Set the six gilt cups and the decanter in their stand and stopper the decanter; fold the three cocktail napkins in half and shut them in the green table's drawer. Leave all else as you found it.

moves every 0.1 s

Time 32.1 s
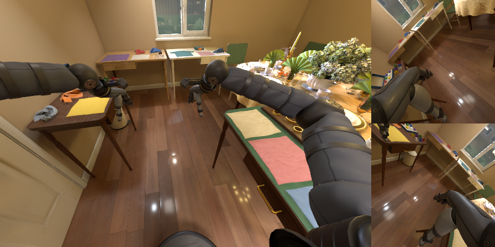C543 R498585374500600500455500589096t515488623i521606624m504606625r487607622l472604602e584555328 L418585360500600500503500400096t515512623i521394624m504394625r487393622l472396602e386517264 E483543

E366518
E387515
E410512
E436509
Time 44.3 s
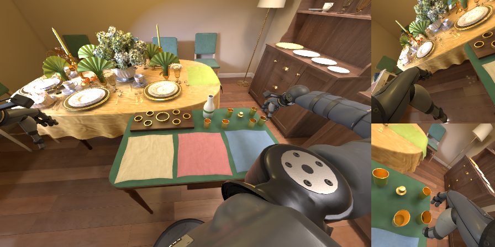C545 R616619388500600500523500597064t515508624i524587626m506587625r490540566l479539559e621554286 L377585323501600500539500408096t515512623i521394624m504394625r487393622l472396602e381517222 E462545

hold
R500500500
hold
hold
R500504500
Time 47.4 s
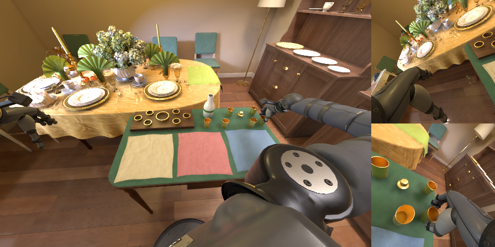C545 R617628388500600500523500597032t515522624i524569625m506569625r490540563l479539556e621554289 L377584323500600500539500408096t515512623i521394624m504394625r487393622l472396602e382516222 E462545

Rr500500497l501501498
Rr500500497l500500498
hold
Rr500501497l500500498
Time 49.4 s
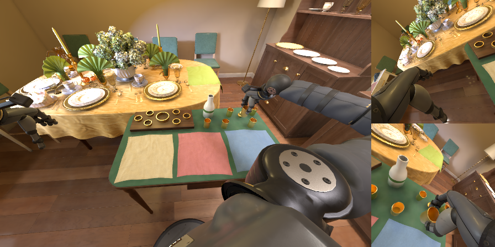C545 R577604381500600500502500600031t516522624i524568626m506568625r490542556l478541551e621551288 L377584323500600500539500408096t515512623i521394624m504394625r487393622l472396602e382517222 E462545

R455498491500492501500e496505515
R455497491500492500500
R455498492500493500500
R456498492500493500500
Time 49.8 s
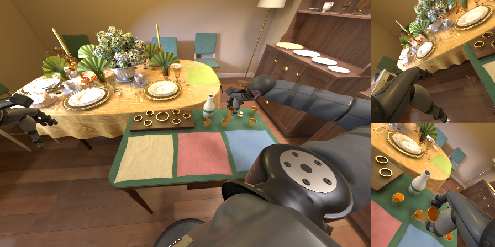C545 R557603377500600501490499600031t516522624i524568626m506568625r490542556l478541551e619552295 L377584323500600500539500408096t515512623i521394624m504394625r487393622l472396602e381517222 E462545

R456497492499493500500
R455498492499493501500
R455498494500492501500
R455498496500492500500
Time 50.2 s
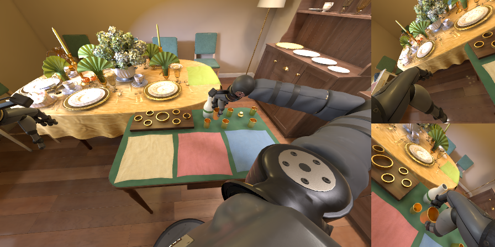C545 R537602374499600500479500598031t516522624i524568626m506568625r490542556l478541551e614552307 L377584323500600500539500408096t515512623i521394624m504394625r487393622l472396602e381517222 E462545

R454499500500493500500
R457499503500495500500
R473499503500497500500
R490500501
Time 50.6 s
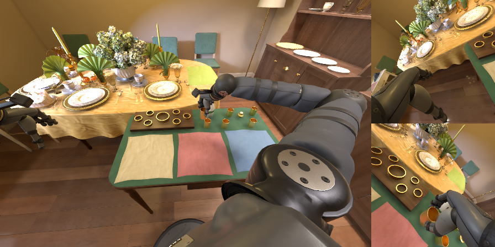C545 R523602375500600500472500596031t516522624i524568626m506568625r490542556l478541551e606554320 L377585323501600500539500408096t515512623i521394624m504394625r487393622l472396602e382517222 E462545

hold
R502499499
hold
hold
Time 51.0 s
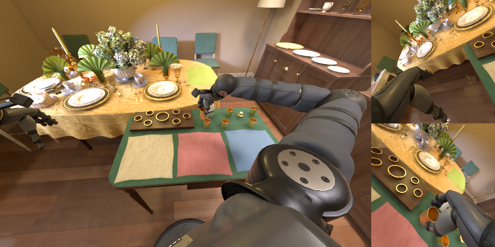C545 R523602375500600500472500596031t516522624i524568626m506568625r490542556l478541551e605554321 L377584323500600500539500408096t515512623i521394624m504394625r487393622l472396602e381517222 E462545

R480500504500497500500
R461500507500495500500
R454500509500495500500
R454500509501495500500
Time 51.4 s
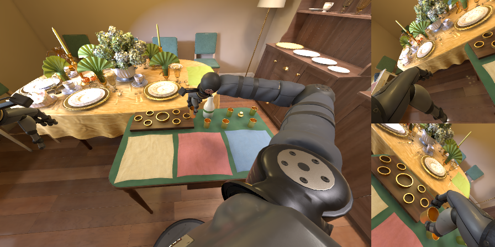C545 R507602378499600500466500594031t516522624i524568626m506568625r490542556l478541551e596555331 L377584323500600500539500408096t515512623i521394624m504394625r487393622l472396602e382517222 E462545

R455500508501494500500e465501528
R456499508500494500500e464499525
R456498509500494500500e464501522
R455500508500494500500e462501520
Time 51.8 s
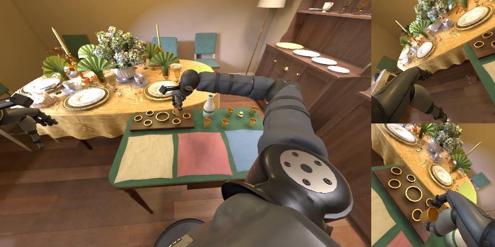C545 R487602382500600500457500590031t516522624i524568626m506568625r490542556l478541551e579556342 L377584323500600500539500408096t515512623i521394624m504394625r487393622l472396602e381517222 E462545

R455501508501495500500
R456500508501495501500
R456499508500494501500
R456499508500494500500
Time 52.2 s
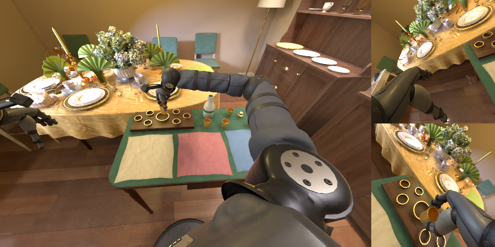C545 R467602386500600500449500586031t516522624i524568626m506568625r490542556l478541551e562557349 L377584323500600500539500408096t515512623i521394624m504394625r487393622l472396602e381517222 E462545

R455499509501495500500
R455500509501495501500
R455500508501494501500
R456500508500494500500
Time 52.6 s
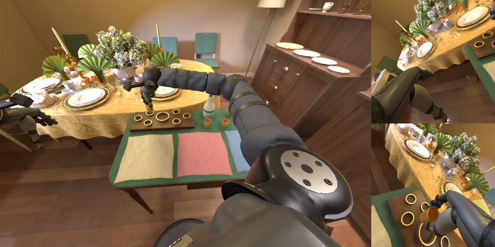C545 R447602390500600500442500582031t516522624i524568626m506568625r490542556l478541551e543557352 L377584323500600500539500408096t515512623i521394624m504394625r487393622l472396602e382517222 E462545

R458499508500495500500
R460500508501495501500
R466504506501495501500
R474508505501496500500
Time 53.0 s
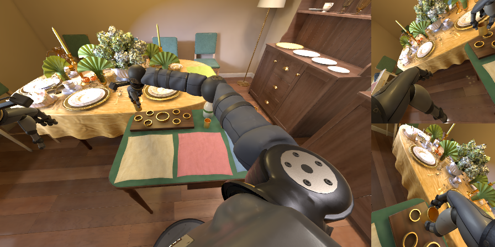C545 R430603393500600500436500577031t516522624i524568626m506568625r490542556l478541551e525558350 L377584323500600500539500408096t515512623i521394624m504394625r487393622l472396602e382517222 E462545

R483512504
R490517502
R495520501
R499520500
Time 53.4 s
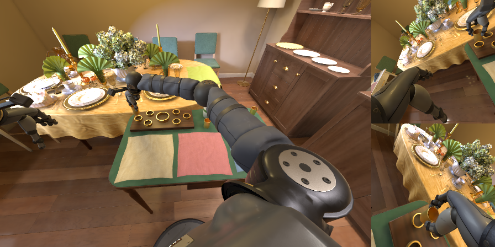C545 R426611394500600500435500576031t516522624i524568626m506568625r490542556l478541551e518561349 L377584323500600500539500408096t515512623i521394624m504394625r487393622l472396602e382517222 E462545

R501517500
R501512500
R500506500
hold
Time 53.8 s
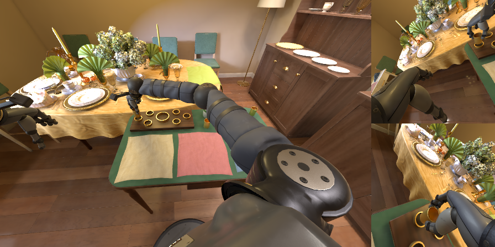C545 R426616394500600501435499576031t516522624i524568626m506568625r490542556l478541551e518563348 L377584323500600500539500408096t515512623i521394624m504394625r487393622l472396602e382517222 E462545

hold
hold
R500502499
R500505497
R500507497
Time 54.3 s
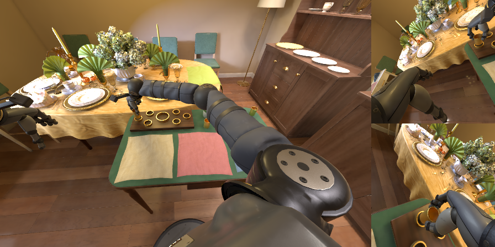C545 R426617393500600501435499576031t516522624i524568626m506568625r490542556l478541551e518564348 L377584323501600500539500408096t515512623i521394624m504394625r487393622l472396602e382517222 E462545

R501507498
R501507499
R500507500
R500507500
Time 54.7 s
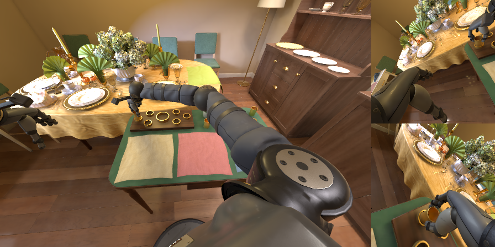C545 R426621393500600501435499576031t516522624i524568626m506568625r490542556l478541551e519565348 L377584323500600500539500408096t515512623i521394624m504394625r487393622l472396602e381517222 E462545

R500507499
R500507500
R500506500
hold
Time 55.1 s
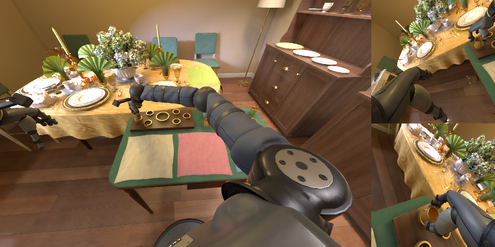C545 R426623393500600501435499576031t516522624i524568626m506568625r490542556l478541551e518567348 L377584323500600500539500408096t515512623i521394624m504394625r487393622l472396602e381517222 E462545

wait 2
R500504500t501509499i499495499m500496499
Rt500501500i500500501m500499500
Rt500499500i500502500m500502500
Rt500498500i500503500m500503500
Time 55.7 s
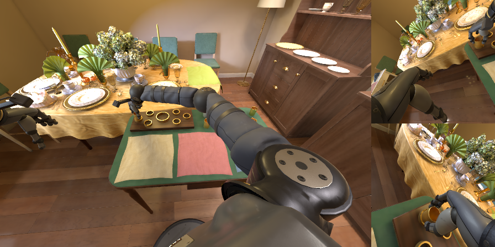C545 R426624393500600501435499576035t516520624i524569626m506570625r490542556l478541551e518567348 L377584323501600500539500408096t515512623i521394624m504394625r487393622l472396602e382517222 E462545

Rt500496500i500504500m500504500
Rt500492500i500510500m500509500r500499502l500499501
Rt500491500i500512500m500512500r501497503l501497503
R500499500t499494500m500509500r500499506l500498505
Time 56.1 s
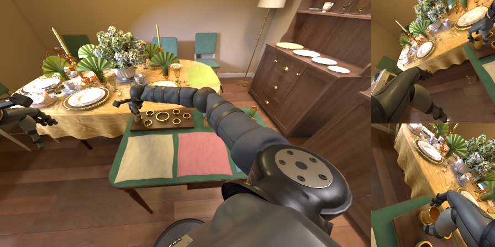C545 R426624393500600501435499576054t516512624i524580626m506580625r490540558l479539553e518567348 L377584323500600500539500408096t515512623i521394624m504394625r487393622l472396602e382517222 E462545

Rr500499504
Rr500500503l500500502
Rr500500502l501500502
Rr500500502
Rr500500502l501500502
Rr500500502l500500502
Rr500500502
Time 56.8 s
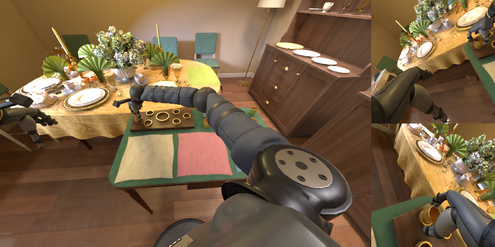C545 R426624393500600501435499576058t515510624i524583626m506583625r490540565l479539559e518567348 L377584323500600500539500408096t515512623i521394624m504394625r487393622l472396602e382517222 E462545

Rr500500502
Rl500500501
R500497500t500498500i499503499m500503500
R500492500
R500485500t500498500i500502500
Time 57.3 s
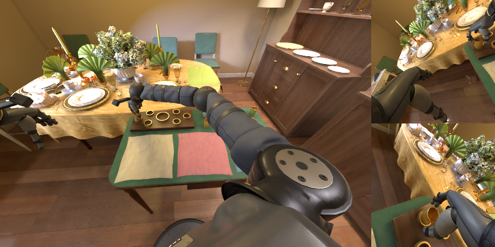C545 R426621393500600501435499576061t515509624i523585625m506585625r490540566l478539560e518566348 L377584323501600500539500408096t515512623i521394624m504394625r487393622l472396602e382517222 E462545

R500478499
R503473499
R506470499
R515474498500501500500
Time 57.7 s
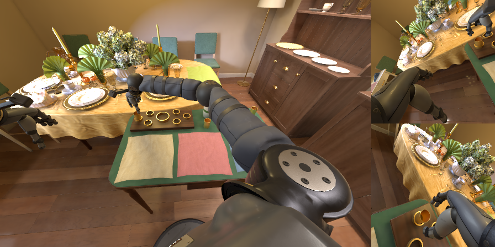C545 R428609392500600501436499576062t515509624i524586626m506585625r490540566l478539560e521561349 L377584323501600500539500408096t515512623i521394624m504394625r487393622l472396602e382517222 E462545

R526481495499503500500
R536489493499505500500
R542494492500506500500
R545498492500506500500
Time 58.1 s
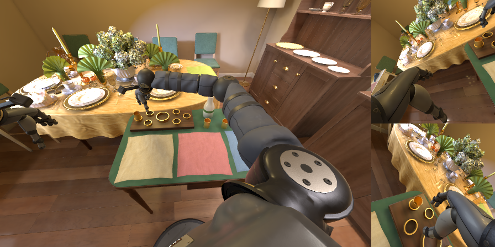C545 R444605389499600501442499581062t515509624i524586626m506585625r490540566l478539560e536558352 L377584323501600500539500408096t515512623i521394624m504394625r487393622l472396602e381517222 E462545

R545500491499506500500
R545500491499506500500
R545500492499505499500
R545499492499505499500
